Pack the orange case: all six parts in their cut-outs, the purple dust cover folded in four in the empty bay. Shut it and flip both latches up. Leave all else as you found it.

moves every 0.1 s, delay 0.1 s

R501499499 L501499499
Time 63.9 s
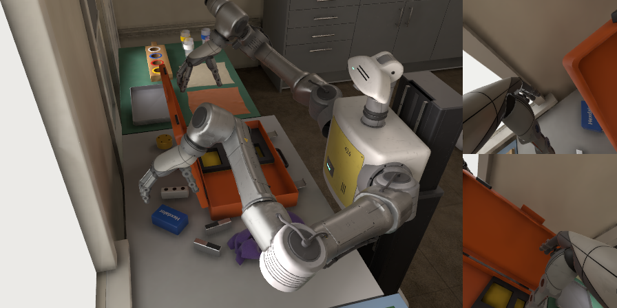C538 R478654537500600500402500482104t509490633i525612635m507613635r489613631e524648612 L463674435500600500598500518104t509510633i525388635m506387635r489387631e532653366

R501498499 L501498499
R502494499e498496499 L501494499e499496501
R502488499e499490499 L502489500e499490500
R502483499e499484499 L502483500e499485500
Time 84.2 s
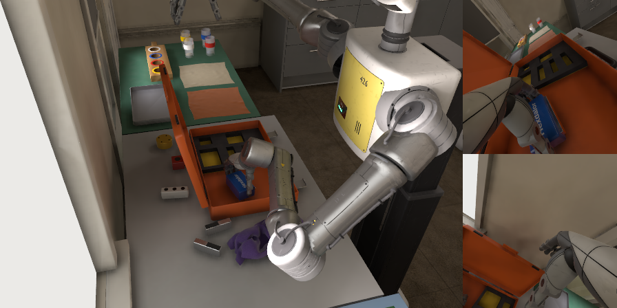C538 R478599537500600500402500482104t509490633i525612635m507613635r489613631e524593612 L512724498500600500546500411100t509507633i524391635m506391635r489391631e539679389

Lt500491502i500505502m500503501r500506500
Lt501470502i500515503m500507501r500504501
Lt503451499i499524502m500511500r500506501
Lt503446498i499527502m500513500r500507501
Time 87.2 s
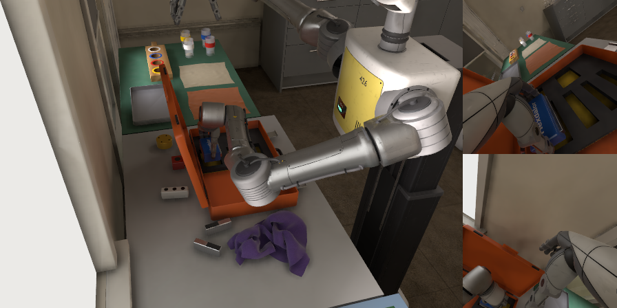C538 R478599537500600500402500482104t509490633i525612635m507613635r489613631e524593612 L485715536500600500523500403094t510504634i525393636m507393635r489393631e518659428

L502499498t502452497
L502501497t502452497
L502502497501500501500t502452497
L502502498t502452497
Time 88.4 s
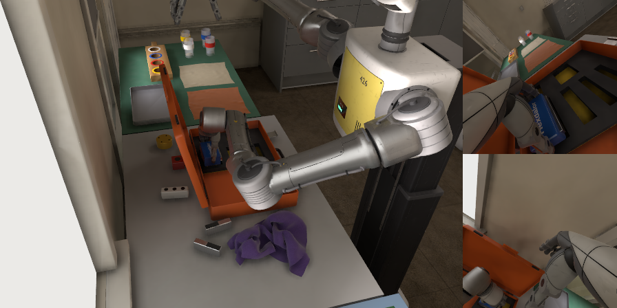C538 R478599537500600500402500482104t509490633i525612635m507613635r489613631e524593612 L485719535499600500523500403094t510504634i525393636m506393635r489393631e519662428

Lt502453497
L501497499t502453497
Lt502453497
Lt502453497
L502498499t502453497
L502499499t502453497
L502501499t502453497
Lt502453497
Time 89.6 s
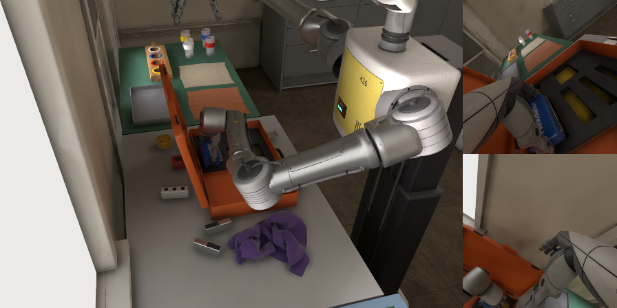C538 R478599537500600500402500482104t509490633i525612635m507613635r489613631e524593612 L485719536499600500523500403094t510504634i525393636m506393635r489393631e520662428

Lt501453497
L502496499t501453497
L502497498t501453497
Lt501453497
L500496499t501453497
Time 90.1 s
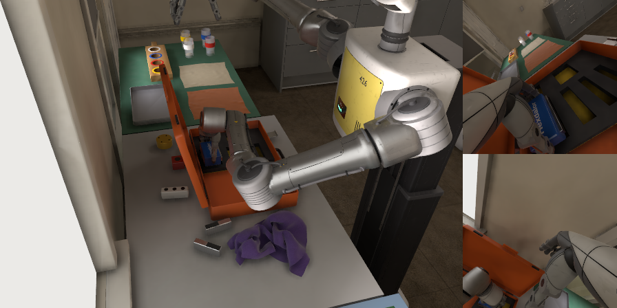C538 R478599537500600500402500482104t509490633i525612635m507613635r489613631e524593612 L485719535499600501523501403094t510504634i525393636m507393635r490393631e520662427

L499496500t501453497
L499498500t502453497
L501500500t502453497
L502501499t502453497
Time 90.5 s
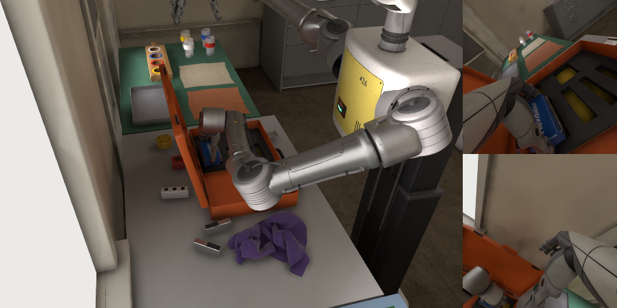C538 R478599537500600500402500482104t509490633i525612635m507613635r489613631e524593612 L484719535499600501523501403094t510504634i525393636m507393635r490393631e520662428

Lt502452497
L503500499t502452497
L502499499t502452497
L502498500t502452497r500510502
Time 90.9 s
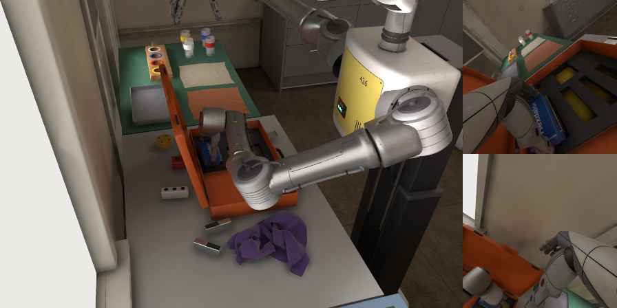C538 R478599537500600500402500482104t509490633i525612635m507613635r489613631e524593612 L485719535499600500523500403094t510504634i525393636m507393635r490393631e520662428

L501498500t502452497
L502497501t502452497r500509501
Lt502452497r500508501
L502497501t502452497
L503496500t502452497
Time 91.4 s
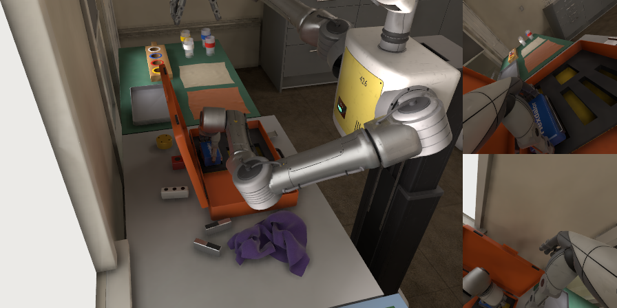C538 R478599537500600500402500482104t509490633i525612635m507613635r489613631e524593612 L485719536499600500523501403094t510504634i525393636m507393635r489393631e520662428

Lt502452497
L502497498t502452497
L502499498t502452497
L502501499t502452497
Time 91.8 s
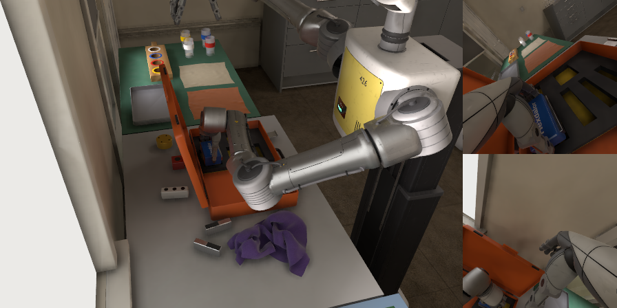C538 R478599537500600500402500482104t509490633i525612635m507613635r489613631e524593612 L485719536499600501523501403094t510504634i525393636m507393635r489393631e520662428

L501501500t502453497
L501501499t502452497
L502500498t502452497
L502500498t502452497
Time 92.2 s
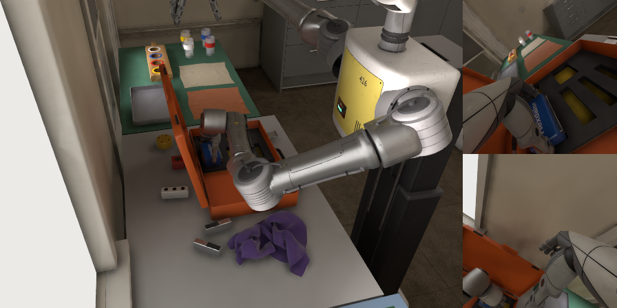C538 R478599537500600500402500482104t509490633i525612635m507613635r489613631e524593612 L485720536499600501523501403094t510504634i525393636m507393636r489393631e520663428

L502500499t502453497
L502501499t502453497
L501501499501500500500t502453497
L501500499t502452497
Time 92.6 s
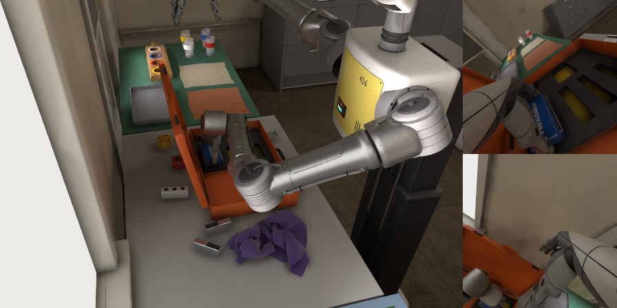C538 R478599537500600500402500482104t509490633i525612635m507613635r489613631e524593612 L486722536499600501523501403094t510504634i525393636m507393636r489393631e521664428

L501500499t502452497
L501501499501500500500t502452497
Lt502452497
L501501499501500499500t502452497
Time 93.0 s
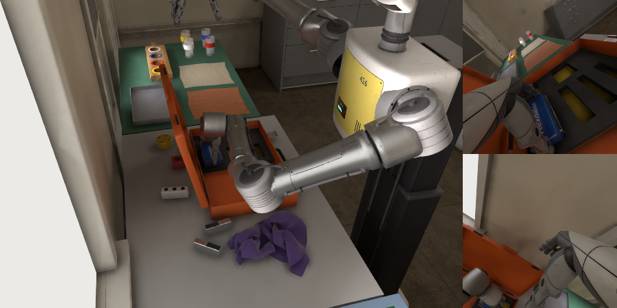C538 R478599537500600500402500482104t509490633i525612635m507613635r489613631e524593612 L485722536500600503523502403094t510504634i525393636m507393636r489393631e521665428

L501501499500500498500t502452497
L501500499499500498500t502452497
L502499499498501498500t502452497
L501499499499501497500t502453497
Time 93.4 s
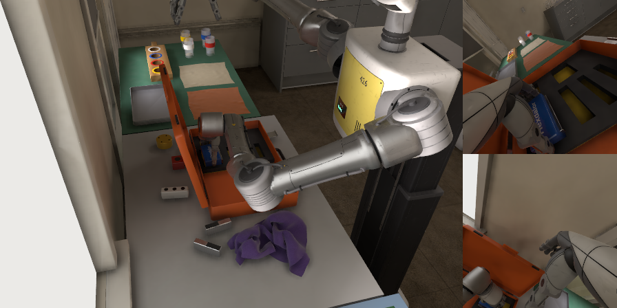C538 R478599537500600500402500482104t509490633i525612635m507613635r489613631e524593612 L485722536503600502523501403094t510504634i525393635m507393636r489393631e521664428

L501500499501500497500t502453497
L502497499500500502500t502452497
Lt502452497
Lt502453497
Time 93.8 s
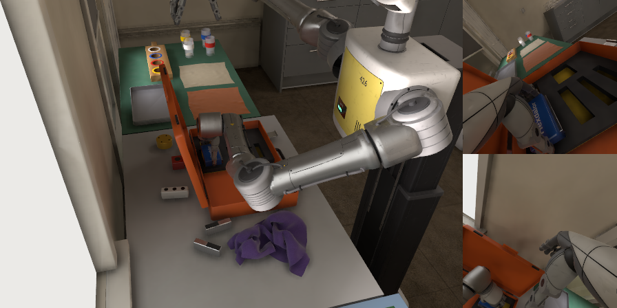C538 R478599537500600500402500482104t509490633i525612635m507613635r489613631e524593612 L485722536504600503522502403094t510504634i525393636m507393636r489393631e520663428

Lt502453497
Lt502452497
L501499499t500476501i499514502m500507500r500504501
Lt500501500i500501500m500501500r500501500
Li500499500m500499500r500499500
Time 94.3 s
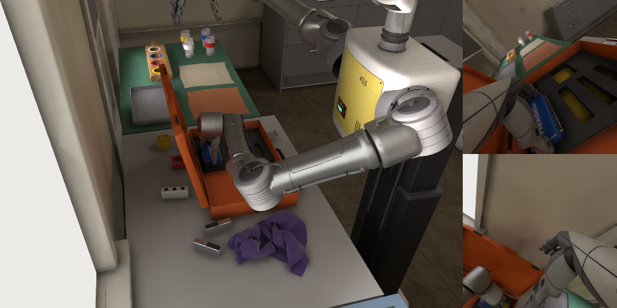C538 R478599537500600500402500482104t509490633i525612635m507613635r489613631e524593612 L485722536504600502522501403095t510504634i525393636m507393636r489393632e520663429

hold
Lt500499500i500500501m500499500r500499500
Lt500500501i500500501m500499500r500498500
Lt500503500i500498500m500496500r500495500
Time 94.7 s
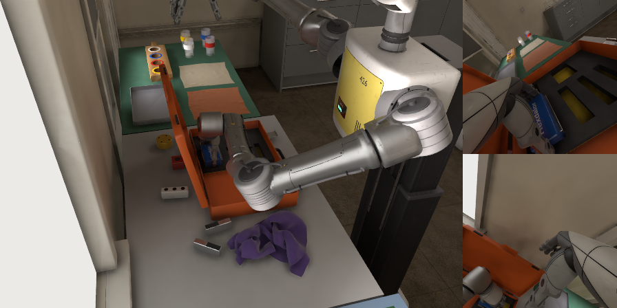C538 R478599537500600500402500482104t509490633i525612635m507613635r489613631e524593612 L485722536504600502522501403099t509507633i525390635m507391635r489392631e520663429

Lr500496500
Lr500498500
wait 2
Lt500499500
hold
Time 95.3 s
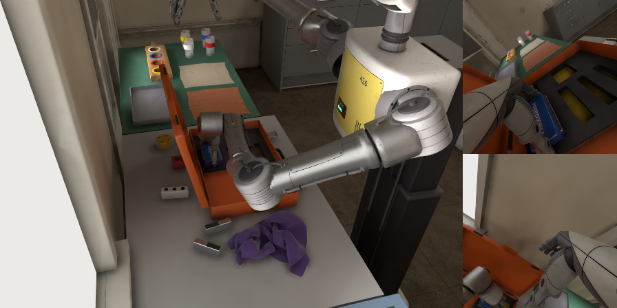C538 R478599537500600500402500482104t509490633i525612635m507613635r489613631e524593612 L485722536504600502522501403104t509509633i525388635m507388635r489388632e520663429

hold
L501493499
L501485499i500501500
L502471498t500501500
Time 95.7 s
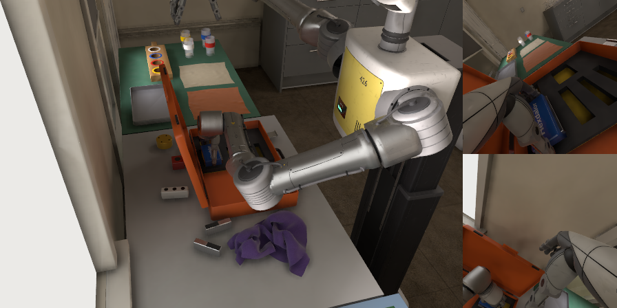C538 R478599537500600500402500482104t509490633i525612635m507613635r489613631e524593612 L485721536504600502522501403104t509508633i525388635m507388635r489388632e520663429

L504461494
L508459482500499499500t500501500i500499500r500499500
L513465468501498497500i500499500
L518476456502498497500
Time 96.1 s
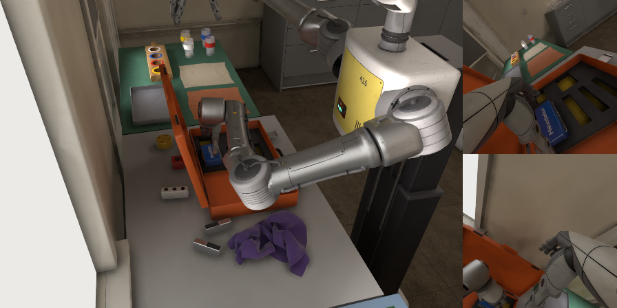C538 R478599537500600500402500482104t509490633i525612635m507613635r489613631e524593612 L487708533504600502523501403104t509510633i525388635m507388635r489387632e517657423

L520487448501497496500
L521492446501497496500
L521493447501497496500
L522493447501498496500e518496447
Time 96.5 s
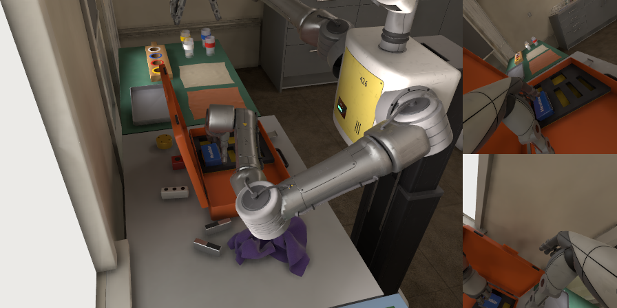C538 R478599537500600500402500482104t509490633i525612635m507613635r489613631e524593612 L495700510508600506528503404104t509510633i525388635m507388635r489387632e521658401

L522493446501498496500
L522493446501497496500
L522494446501497495500
L521493446501497495500
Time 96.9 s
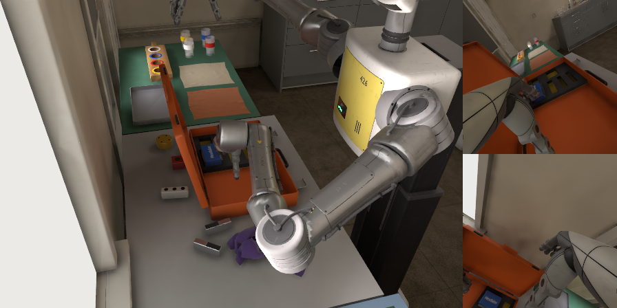C538 R478599537500600500402500482104t509490633i525612635m507613635r489613631e524593612 L504697488512599508532504405104t509510633i525388635m507388635r489387632e530656379

L520493446501497496500
L516492445501497496500
L509491444501497495500
L496489445502497495500
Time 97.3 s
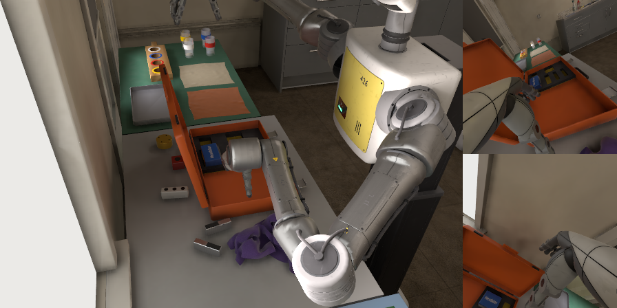C538 R478599537500600500402500482104t509490633i525612635m507613635r489613631e524593612 L511693466516598511537505407104t509510633i525388635m507388635r489387632e545651358

L483488448502497495500
L470486454502497496500
L462486461502497496500
L456486466502497496500
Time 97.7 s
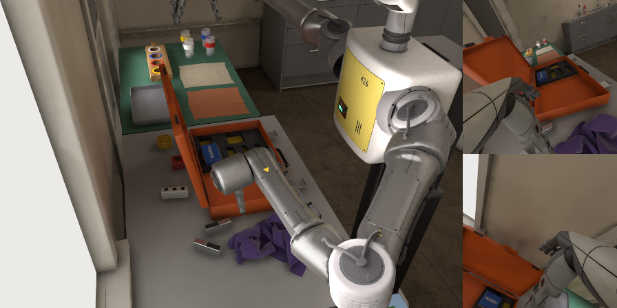C538 R478599537500600500402500482104t509490633i525612635m507613635r489613631e524593612 L503688445521597515541506409104t509510633i525388635m507388635r489387632e556639346

L454486469501497497500
L458487472501497498500
L463488476501497498500
L473492482
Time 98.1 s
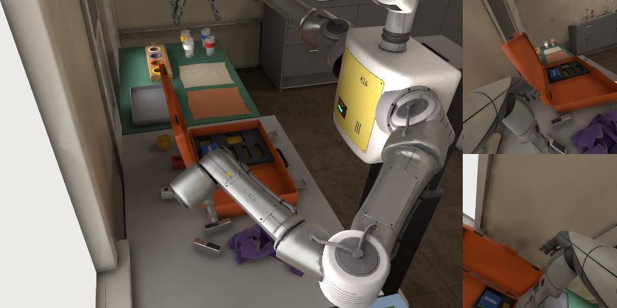C538 R478599537500600500402500482104t509490633i525612635m507613635r489613631e524593612 L484683432525595519545506411104t509510633i525388635m507388635r489387632e552635347

L483494489500499499500
L493497495500499500500
hold
hold
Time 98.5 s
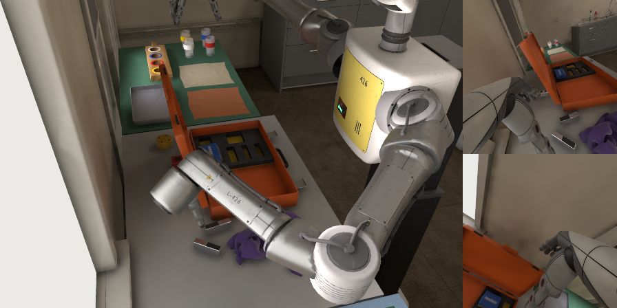C538 R478599537500600500402500482104t509490633i525612635m507613635r489613631e524593612 L478681429526594520546506412104t509510633i525388635m507388635r489387632e549635349

hold
hold
Li499500500m499507500r499502500
Li496500500m498532494r498522500
Li493500500m499557472r499556484
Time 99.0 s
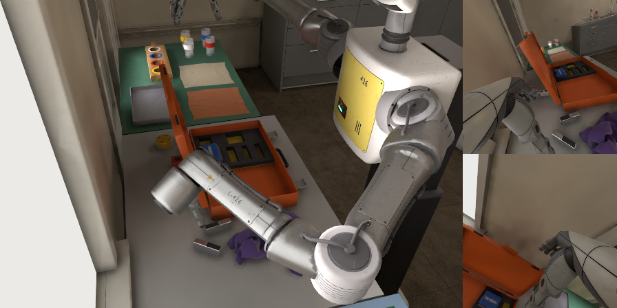C538 R478599537500600500402500482104t509490633i525612635m507613635r489613631e524593612 L478681428526595520547506412104t509510633i525388635m507389635r489387632e549635349

Li493500500m501555455r500564457
Lm501532453r501545443
Lm500509473r501516456
Lm501502489
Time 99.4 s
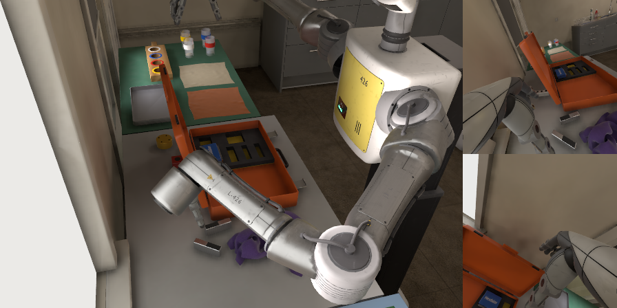C538 R478599537500600500402500482104t509490633i525612635m507613635r489613631e524593612 L478681428526595520547506412073t509510633i517389635m506451593r488455592e549635349

Lm500501496r501500494
hold
L501499500
hold
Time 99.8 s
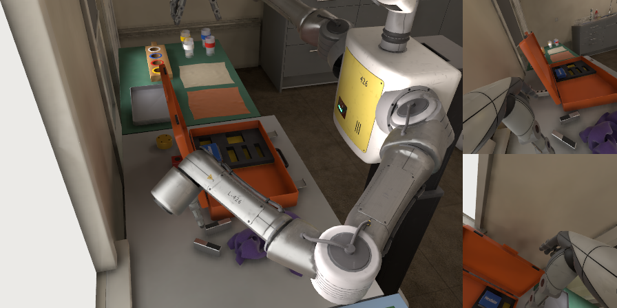C538 R478599537500600500402500482104t509490633i525612635m507613635r489613631e524593612 L478681428526595520547506412073t509510633i517388634m506453580r489457571e549635349

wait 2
R502500499
R503502497498499499500
R506504494496498497500
R508506491494498495500e500504501
R510507488492497493500e501503501
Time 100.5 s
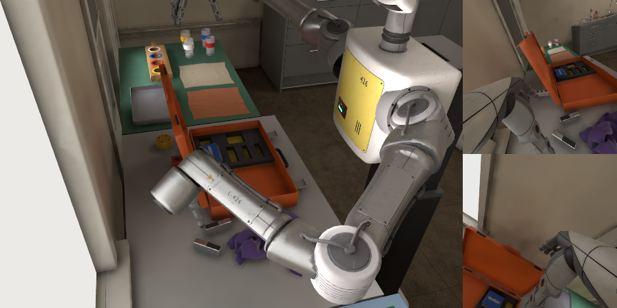C538 R478599536501600498402501481104t509490633i525612635m507613635r489613631e524594613 L478681428526595520547506412073t509510633i517388634m506453580r489457571e549635349

R513508485490496491500e503503503
R516508483488496488500e503506505
R518507481485497486500e503506504
R520505479482498484500e504507505
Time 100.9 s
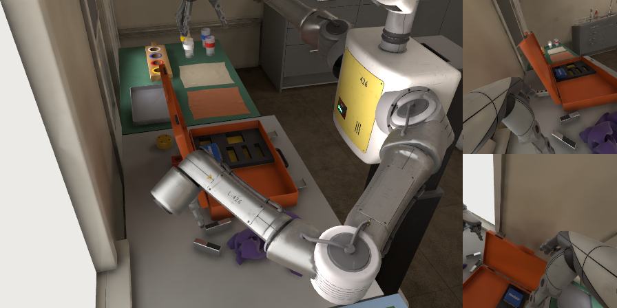C538 R484603529516598484404511475104t509490633i525612635m506613635r489613631e526595614 L478681428526595520547506412073t509510633i517388634m506453580r489457571e549635349

R521502477480499481500e505507506
R521497476477500478500e506507506
R520491477475503476500e506511507
R516484479473506473500e508510508
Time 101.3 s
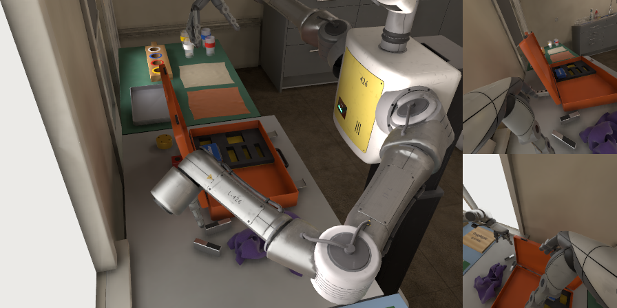C538 R493604518540582460410528467104t509490633i525612635m506613635r489613631e529597617 L478681428526595520547506412073t509510633i517388634m506453580r489457571e549635349

R509477481471509470500e509508508
R499472486470512467500e509510508
R486469492469515463500e510508508
R471468499468519460500e512508509
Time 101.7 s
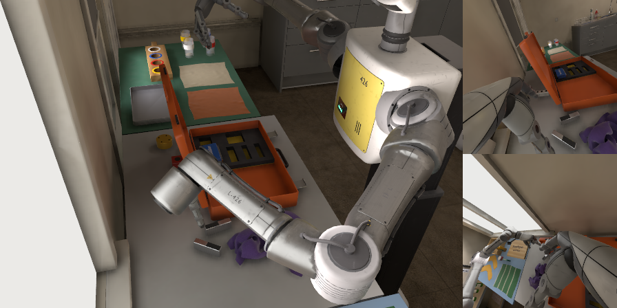C538 R498593509559538429422550462104t509490633i525612635m506613635r489613631e533600620 L478681428526595520547506412073t509510633i517388634m506453580r489457571e549635349

R456471509469523458500e512509509
R440479521470527455500e513508509
R427492534471530452500e514506509
R417510547472533450500e515506509
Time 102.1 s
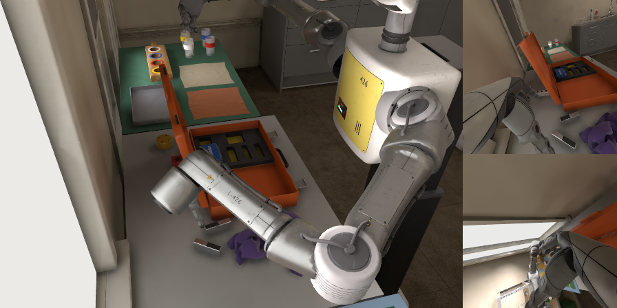C538 R483580510542478412443570456104t509490633i525612635m506613635r489613631e538603624 L478681428526595520547506412073t509510633i517388634m506453580r489457571e549635349

R413532561473536449500e515504508
R416556574475538447500e515505508
R427580586477540445500e516504508
R442600596478543444500e516501507
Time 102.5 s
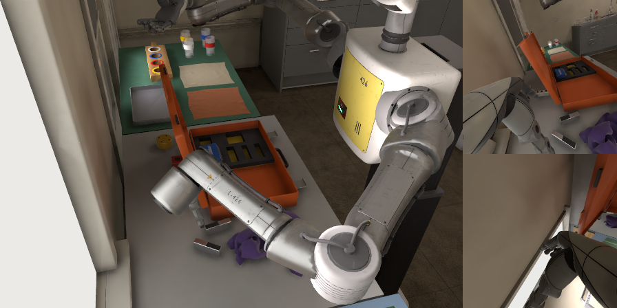C538 R444585532468440426476580445104t509490633i525612635m506613635r489613631e545604628 L478681428526595520547506412073t509510633i517388634m506453580r489457571e549635349

R459596593481544449500
R473567576487541459500
R482537560491538468500
R490518547494535474500
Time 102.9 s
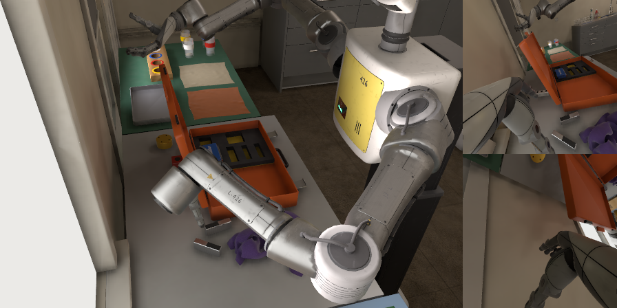C538 R417627577403481487496570429104t509490633i525612635m507613635r489613631e549605630 L478681429526595520547506412073t509510633i517388634m506453580r489457571e549635349

R497507539495532478500e486506495
R503498534495530481500e486507495
R509495531495528482500e484508494
R516502532491529481500e486510495
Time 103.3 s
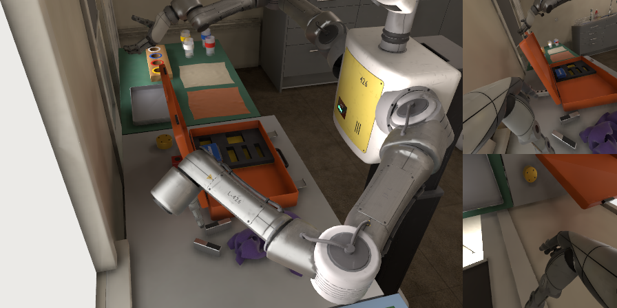C538 R414634597407514533485567427104t509490633i525612635m506613635r489613631e546606629 L477681428526595520547506412073t509510633i517388634m506453580r489457571e549635349

R523523534481529477500e490512497
R527542531472527475500e495512499
R529547523469524477500e497511500
R529543515469522479500e500511501
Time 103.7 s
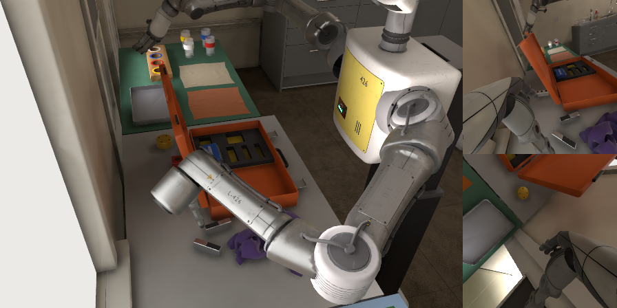C538 R424644611435552555475554420104t509490633i525612635m506613635r489613631e544609628 L478681428526595520547506412073t509510633i517388634m506453580r489457571e549635349

R529535507471520481500e500510501
R527527501473517483500e500510501
R525521498475515484500e499510500
R522515496478513486500e499510500 Le497498502
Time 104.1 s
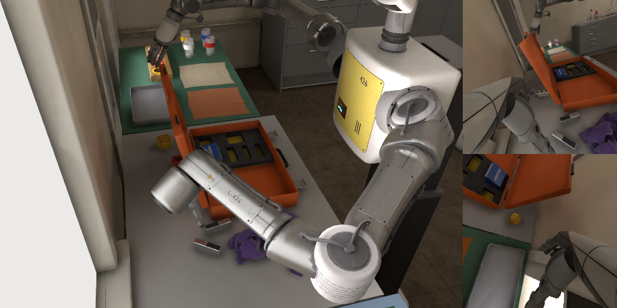C538 R436662615469587539462526411104t509490633i525612635m506613635r489613631e546612629 L478681429526595520547506412073t509510633i517388634m506453580r489457571e549635349

R519510495480512488500
R516507494483510490500
R514504494485508491500
R511501495488506493500
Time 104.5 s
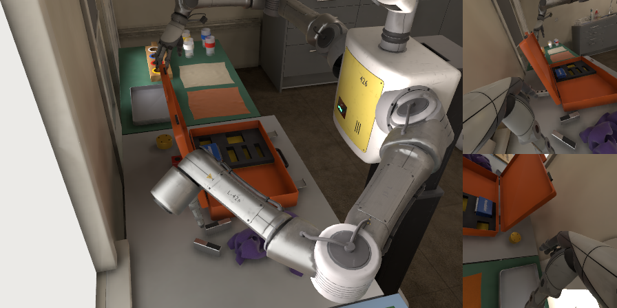C538 R445668612491598515449508414104t509490633i525612635m506613635r489613631e547614630 L478681429526595520547506412073t509510633i517388634m506453580r489457571e549634349

R508500496491504495500
R506500497494503496500
R504499498
hold
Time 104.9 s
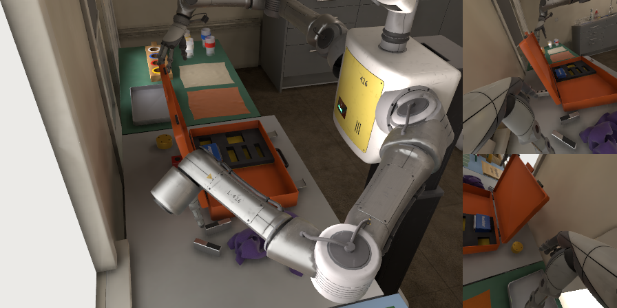C538 R449669610500600501444501417104t509490633i525612635m506613635r489613631e548615630 L478681429526595520547506412073t509510633i517388634m506453580r489457571e549634349

R502498499500500500500
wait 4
R502498499
R503498498
hold
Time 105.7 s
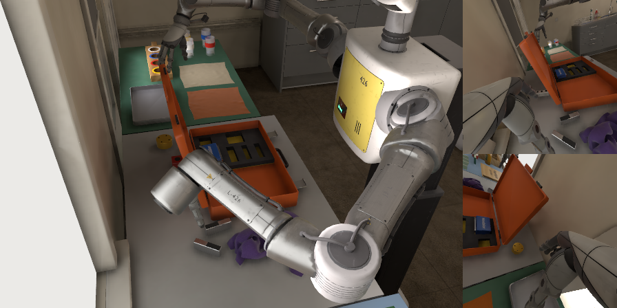C538 R449669610500600500444500417104t509490633i525612635m506613635r489613631e548615630 L478681429526595520547506412073t509510633i517388634m506453580r489457571e549634349

R502498499
hold
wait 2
Rr500497500
Rr499473500
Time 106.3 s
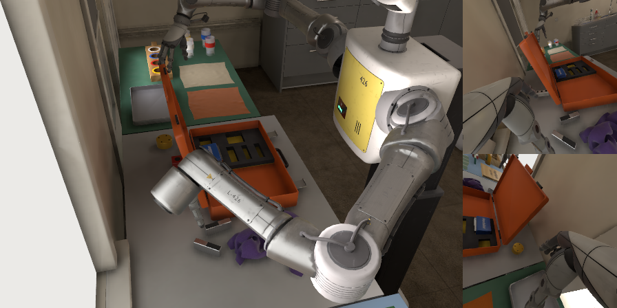C538 R449669610500600500444500417104t509490633i525612635m506613635r489613631e548614630 L478681429526595520547506412073t509510633i517388634m506453580r489457571e549634349

Ri501500500r499442481
Rr500437454
Rr501460446
Rr502486462
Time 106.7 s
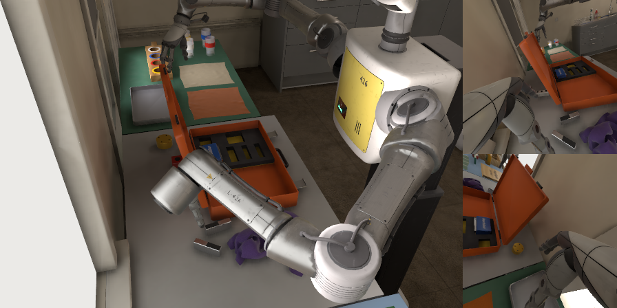C538 R449669610500600500444500417104t509490633i526612635m506613635r488556613e548614630 L478681429526595520547506412073t509510633i517388634m506453580r489457571e549634349

hold
Rr501499493
Rr500501495
R502500499r500501497 L501500499
